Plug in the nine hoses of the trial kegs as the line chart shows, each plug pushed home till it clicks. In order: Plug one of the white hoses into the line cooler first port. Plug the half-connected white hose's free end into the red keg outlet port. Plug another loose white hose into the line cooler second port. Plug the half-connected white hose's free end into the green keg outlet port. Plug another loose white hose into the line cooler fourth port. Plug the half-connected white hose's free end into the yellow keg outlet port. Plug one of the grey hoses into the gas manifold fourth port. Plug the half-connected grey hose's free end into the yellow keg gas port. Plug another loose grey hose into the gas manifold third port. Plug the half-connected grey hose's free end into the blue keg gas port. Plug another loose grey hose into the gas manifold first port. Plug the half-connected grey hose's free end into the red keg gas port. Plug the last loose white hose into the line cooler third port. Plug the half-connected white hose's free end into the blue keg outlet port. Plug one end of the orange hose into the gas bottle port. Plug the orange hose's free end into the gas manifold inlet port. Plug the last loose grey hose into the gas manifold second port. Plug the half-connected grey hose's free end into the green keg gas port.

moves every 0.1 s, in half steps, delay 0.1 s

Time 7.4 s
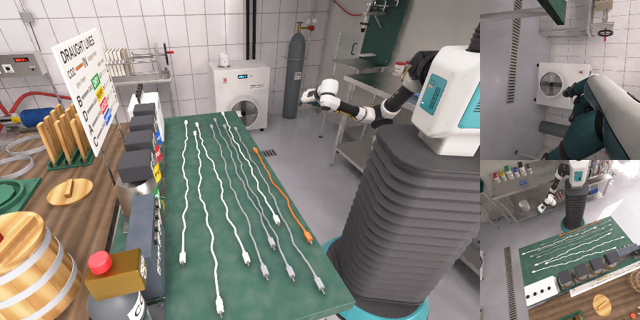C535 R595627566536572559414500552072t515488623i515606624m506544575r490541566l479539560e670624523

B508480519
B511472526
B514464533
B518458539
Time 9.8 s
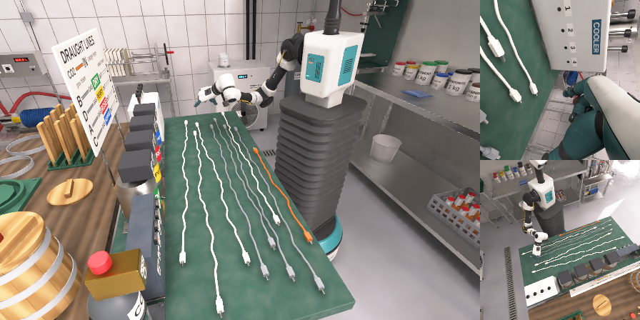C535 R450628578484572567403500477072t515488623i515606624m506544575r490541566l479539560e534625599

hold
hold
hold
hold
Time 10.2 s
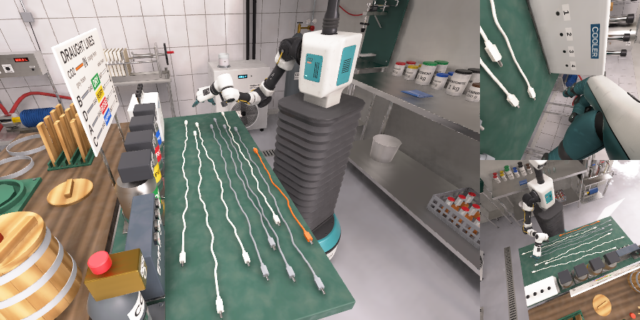C535 R449627577483572567403500476072t515488623i515606624m506544575r490541566l479539560e532624599

hold
hold
hold
hold
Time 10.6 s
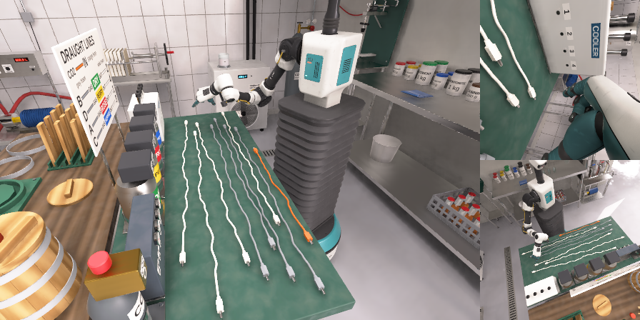C535 R448628577484572567403500476072t515488623i515606624m506544575r490541566l479539560e532624600

R497502490t500511501i500489501
R491508480
R483520461t500514501i500487501
R475528447t500512500i500487500
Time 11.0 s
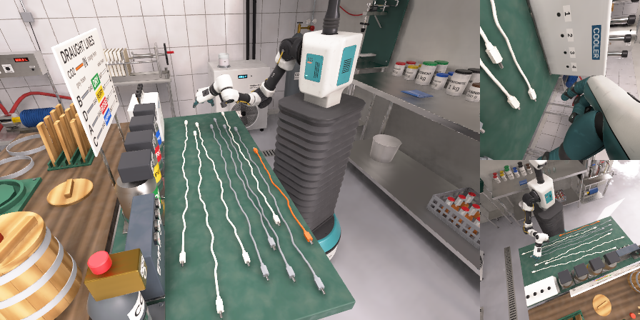C535 R448629575484572567403500476059t515496624i515596625m506544575r490541566l479539560e532626596

R468536433500502500500t500513500i500487500
R466538427t500512500i500488500
R468538428t500512500i500488500
R472534440t500510500i500488500
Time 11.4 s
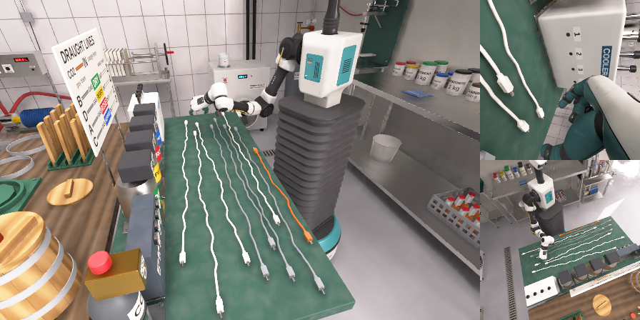C535 R441636563485572567403501477036t515511624i515581625m506544575r490541566l479539560e533631575

R480524456t500509500i500495500
R489514474t500507500i500495500
R496504489t500502499i500495499m500500499
Rt501513497i502482496m500500497r500500498l500500498
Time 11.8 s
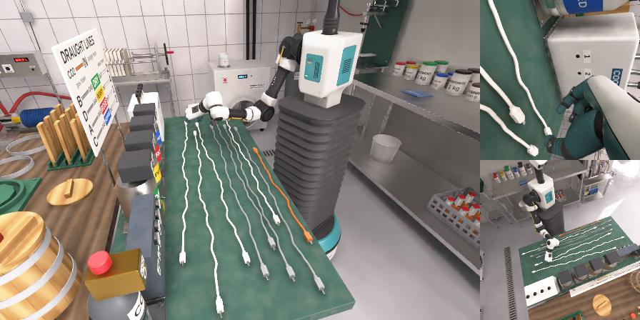C535 R437642553485572568403501477020t515523625i516571625m506544575r490541566l479539560e532631563

R502496499t500505499i500495499m500500499r500500499l501500500
Rt501515497i501489497m500500498r500500498l500500498
Rt499495501i498509502m500500502r500500501l500500501
Rt499493502
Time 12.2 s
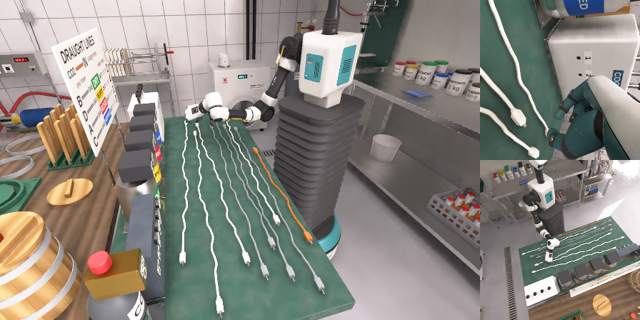C535 R436642553484572567403500477005t516532623i516560623m506544572r490540565l479539559e532631563

hold
R504496501t500496501
hold
R503496501
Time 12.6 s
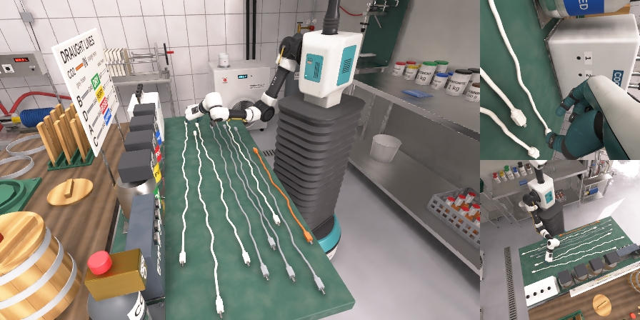C535 R436642553484572567403500477015t515526624i515567625m506544574r490540566l478539559e532631563

hold
hold
R504510492t500506500i500496500
R504526486501502502500
R506544479t500506500i500496500
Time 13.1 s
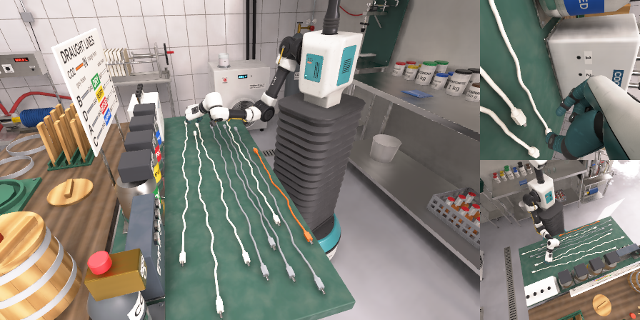C535 R436643552484572567403500477014t515526624i515567625m506544574r490540566l478539559e532631563

R505554477t500505500i500496500
R506554481500502500500i500496500
R505546488t500503499i500498499
R502532493t501512496i502488496m500500498r500500498l501500499
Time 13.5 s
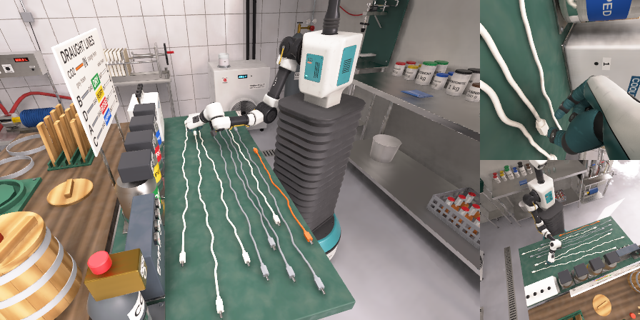C535 R437654548485572568402500479004t515534625i515562625m506544574r490540566l478539559e536632559

R501520497t500499500i500499500m500499500r500499500l501500500
R503506501t500495501i500503502m500500501r500500501
R502500506t500490502i499509502m500500501r500500501
R499496511t500492501i499508501
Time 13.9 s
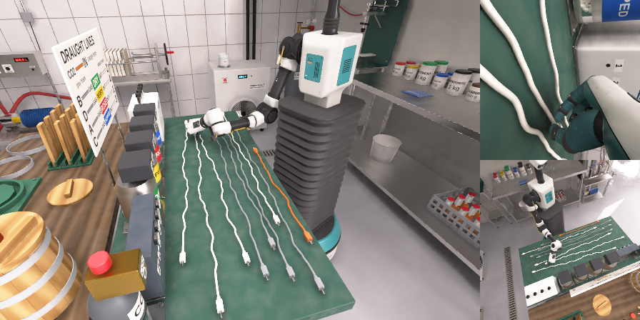C535 R437659548485572568402500479000t515536624i516558625m506543574r490540566l479539559e536633559

R499496515
R499494517t500497500
R499496517
R499498515
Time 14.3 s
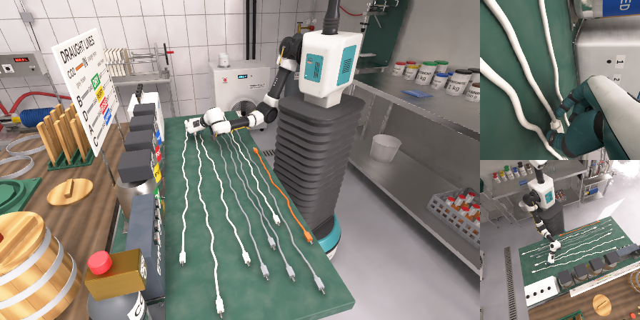C535 R437659550485572568402500479012t515528625i515566626m506543574r490540566l479539559e536633561

R499500511
hold
hold
Rt500506500i500494500
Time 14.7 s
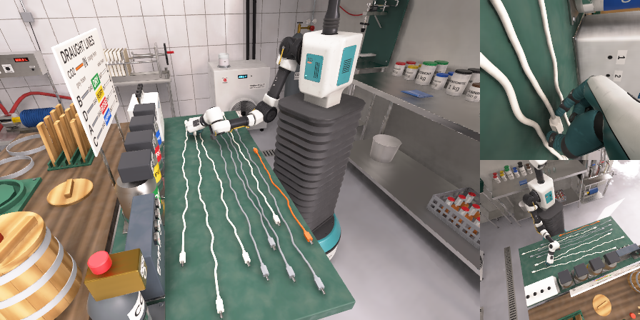C535 R436660553485572568402500479013t515528624i515566626m506543574r490540566l479539559e536633563

hold
Rt500506500i501493500
Rt500501499i501497499
Rt501513496i502485495m500500498r500500498l500500499
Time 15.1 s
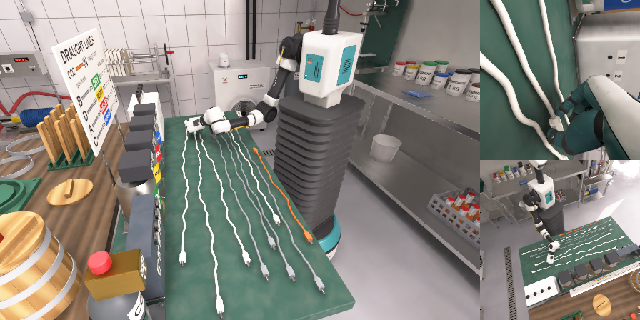C535 R436660553485572568402500479007t515531625i515562626m506543574r490540566l479539559e536633563

Rt503526490i505473488m500500497r500500497l500500497
Rt504535484i506467483m500500497r500500497
Rm500500497r500500497l501500497
Rt504535484i507467483m500500497r500500497
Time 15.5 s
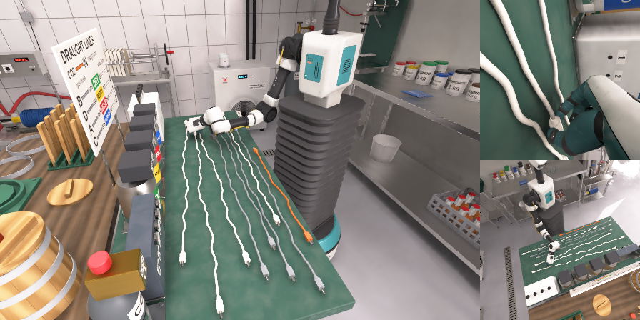C535 R436660553485572568402500479004t515533624i516559625m506544572r490540563l479540557e536633563

Rt504534484m500500497r500500497l501501498
Rm500500497r500500497l500500498
hold
R502488499m500500497r500501497l500500498
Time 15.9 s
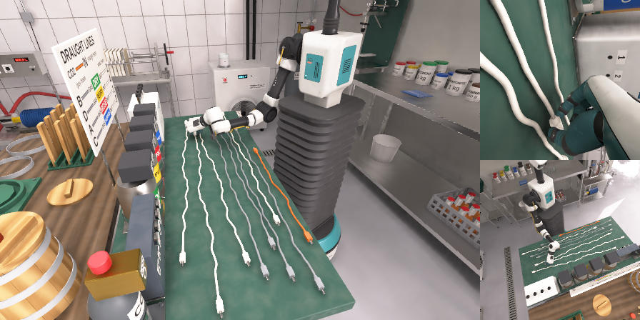C535 R436660553485572568402500479004t515533624i516560626m506544568r490540560l479540554e536633563

R502476499
R502460499500498500500m500500497l500501498
R502450499500494500500
R499448498500486500500m500501498r499501499l500501499
